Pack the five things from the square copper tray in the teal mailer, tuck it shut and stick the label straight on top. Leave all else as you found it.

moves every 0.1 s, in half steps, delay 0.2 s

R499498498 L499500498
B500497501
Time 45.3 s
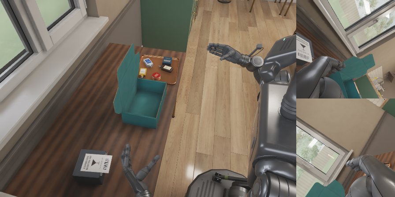C546 R590657485407483468469491595096t515488623i521606624m504606625r487607622l472604602e672701412 L493670346539487591592497461096t515512623i521394624m504394625r487393622l472396602e564716282

B500489503
B499477506
B499465509
B499456512
B499448514
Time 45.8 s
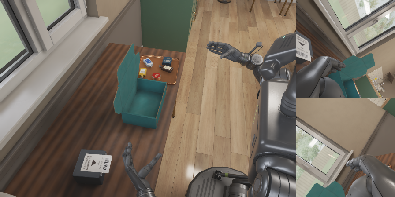C546 R591657491407483467468491594096t515488623i521606624m504606625r487607622l472604602e674701421 L496671351537487592593497462096t515512623i521394624m504394625r487393622l472396602e569716290

B499442516
B499438517
B499436518
B499436518
R498500501 B499439517
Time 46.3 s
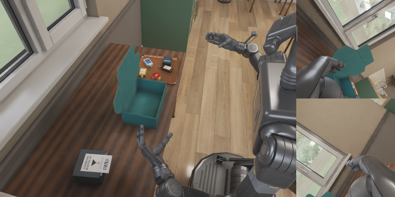C546 R595657520409483461462491592096t515488623i521606624m504606625r487607622l472604602e682701454 L509670374531487594595497468096t515512623i521394624m504394625r487393622l472396602e585716316

L496500498 B499443515
B500451513
B500458512
B499467510
B499477506
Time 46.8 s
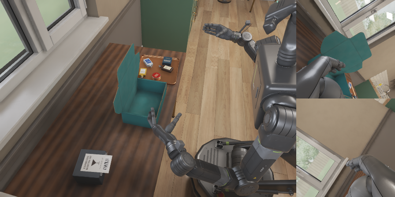C546 R597658545412483456457491590096t515488623i521606624m504606625r487607622l472604602e687701484 L519670395526487596596497473096t515512623i521394624m504394625r487393622l472396602e597716341

B499489503
hold
hold
hold
hold
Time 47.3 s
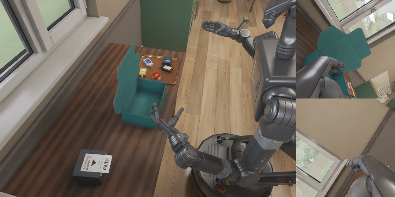C546 R597657550412483455456491589096t515488623i521606624m504606625r487607622l472604602e688701490 L521670399525487596597497474096t515512623i521394624m504394625r487393622l472396602e600716346

hold
hold
hold
R488504493512496500500t500501500i500499500m500499500r500499500l500499500
R477510491523492499500t500505501i500495501m500495500r500495500l500497502
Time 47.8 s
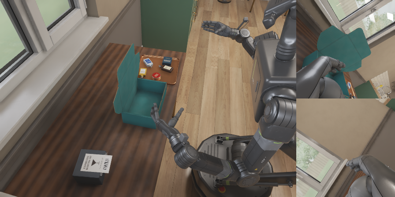C546 R597657550412483455456491589096t515488623i521606624m504606625r487607622l472604602e688701490 L521670399525487596597497474096t515512623i521394624m504394625r487393622l472396602e600716346

R469516489532488498500i500494501
R465516487537488497500t500505501i500495501m500495500r500495500
R464518485539488498500t500505501m500499500r500497500l500497502
R464518485539488498500t500510502i500496501m500499500
R464518485539486498500t500502500i500499500
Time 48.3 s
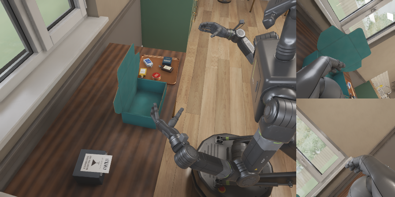C546 R590662547417497445448469580090t515495624i521599626m504601625r488600622l472601604e679705495 L521670399525487596597497474096t515512623i521394624m504394625r487393622l472396602e600716346

R464516485539486498500t500504500i500498500m500498500
R465516483538486499500t500495499i500502499
R465516483538488499500
R465516483538488499500
R465518483539488498500
